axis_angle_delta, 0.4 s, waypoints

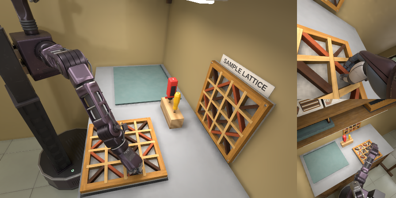R 76 -753 26, -1 -1 -100, 23 -97 1, 8, tips 13 29 105, 20 50 105, 6 49 106, -9 35 48, -18 35 44. Base. Camera -123 -988 614, 59 53 -61, 70 -71 5

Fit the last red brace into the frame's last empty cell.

position: -0.1 0.0 -0.1; gripper: 1.6; thumb: 0.0 -0.5 0.0; index: 0.0 0.5 0.0; middle: 0.0 0.5 0.0; ring: 0.0 0.0 0.0; little: 0.0 0.0 0.0
